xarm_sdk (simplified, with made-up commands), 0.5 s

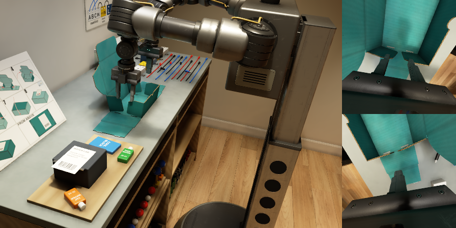R 533 -199 112, 1 10 -100, 100 -9 0, 0. L 535 72 89, 2 0 -100, -100 -2 -2, 50. Base. Camera 49 1160 663, 22 -85 -47, -95 -29 8
right.set_servo_cartesian([533.1, -198.9, 112.5, -179.8, -5.7, 84.6])
right.set_gripper_position(0)
left.set_servo_cartesian([534.9, 71.5, 89.2, -178.6, 0.1, -89.1])
left.set_gripper_position(388)
base.move(0.0, 0.0, 0.0)

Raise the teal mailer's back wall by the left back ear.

right.set_servo_cartesian([534.5, -307.0, 70.0, -179.8, -1.6, 76.5])
left.set_servo_cartesian([536.5, 72.6, 74.3, -179.9, 0.1, -89.1])
left.set_gripper_position(399)
